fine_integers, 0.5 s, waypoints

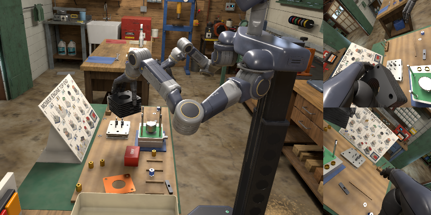R 393 -271 227, 0 0 -100, 100 9 0, 96, tips 15 -26 115, 21 120 115, 4 121 117, -12 121 112, -28 116 93. L 550 50 262, 0 0 -100, -56 83 0, 96, tips 16 8 124, 21 -111 121, 4 -110 123, -12 -110 119, -28 -105 102. Base. Camera 456 1158 722, -4 -91 -41, -100 2 6
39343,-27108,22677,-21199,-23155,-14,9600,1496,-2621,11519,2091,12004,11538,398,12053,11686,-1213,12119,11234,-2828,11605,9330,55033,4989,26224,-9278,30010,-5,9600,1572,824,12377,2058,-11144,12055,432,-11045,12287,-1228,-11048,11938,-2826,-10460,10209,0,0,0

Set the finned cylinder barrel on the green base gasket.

39240,-27143,22671,-21202,-23160,-21,9600,1500,-2643,11508,2087,12035,11522,403,12009,11689,-1220,12100,11243,-2865,11719,9216,43013,649,26859,-6,30879,-117,8901,1371,-3177,12477,2073,-8809,12618,400,-9765,12449,-1250,-10403,12121,-2821,-10476,10214,-2,3,-1
